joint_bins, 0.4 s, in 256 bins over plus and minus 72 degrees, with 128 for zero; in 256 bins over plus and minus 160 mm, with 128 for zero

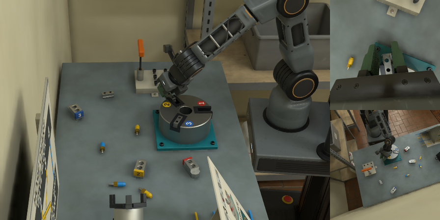R joints -19 10 120 -44 47 101, 474 39 100, 33 -43 -84, -79 -61 0, 26. Torso joints 442. Base. Camera 469 1470 1162, 0 -78 -63, -100 -4 5

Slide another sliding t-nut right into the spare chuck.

132 126 130 127 125 125 70 128 128 128 128
